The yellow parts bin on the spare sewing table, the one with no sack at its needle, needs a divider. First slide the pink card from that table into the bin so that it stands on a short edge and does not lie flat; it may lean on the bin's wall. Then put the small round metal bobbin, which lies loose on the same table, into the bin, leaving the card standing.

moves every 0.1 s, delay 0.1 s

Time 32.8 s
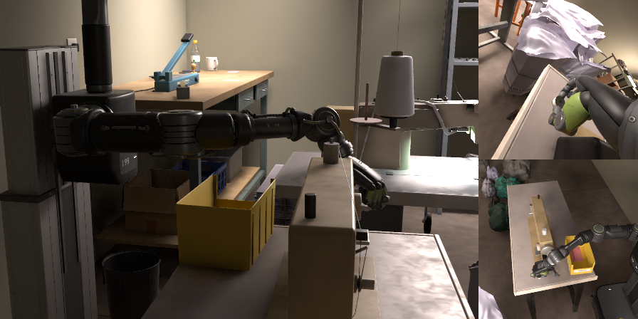C514 R568599554496600499594504465011t519532597i521568597m506550561r488548555l474546551e469552542

R461462503504498509500e486484474
R453469503504498510500e482488469
R449477503503498510500e479493468
R446483504503498509500
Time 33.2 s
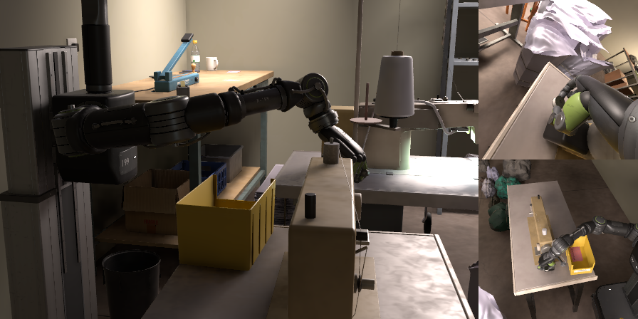C514 R553582555483599504593517468011t519532597i521568597m506550561r488548555l474546551e464545533

R445490504503498509500
R444493504503498509500
R443497504503498508500e474502473
R443499504503498507500e474506475
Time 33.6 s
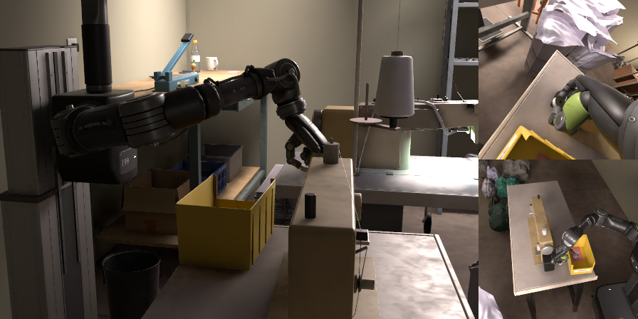C514 R532577556473596507592528471011t519532597i521568597m506550561r488548555l474546551e454543520

R442502504502499508500
R443503504502499508500
R445503504502499507500
R454503504502499505500
